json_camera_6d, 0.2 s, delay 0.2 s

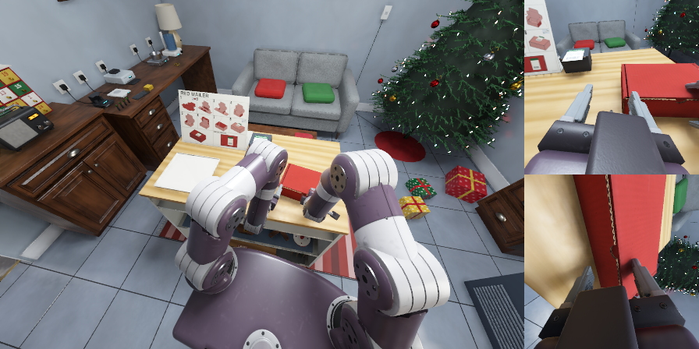R 221 109 787, 22 -4 97, 24 -97 -10, 70. L 45 43 780, 32 -56 76, 90 43 -7, 67. Base. Head 21 52. Camera 1544, 0 -62 -78
{"right": {"position": [0.221, 0.109, 0.787], "rotation": [-0.946, -0.254, 0.203, 0.239, -0.966, -0.096], "gripper": 0.070}, "left": {"position": [0.045, 0.043, 0.780], "rotation": [0.288, -0.708, -0.645, 0.901, 0.428, -0.067], "gripper": 0.067}, "base": [0.000, 0.000, 0.000], "head": [0.360, 0.901]}

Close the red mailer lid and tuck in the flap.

{"right": {"position": [0.221, 0.114, 0.794], "rotation": [-0.945, -0.255, 0.203, 0.239, -0.966, -0.097], "gripper": 0.070}, "left": {"position": [-0.006, 0.009, 0.799], "rotation": [0.564, -0.544, -0.621, 0.763, 0.630, 0.142], "gripper": 0.044}, "base": [0.000, 0.000, 0.000], "head": [0.358, 0.901]}
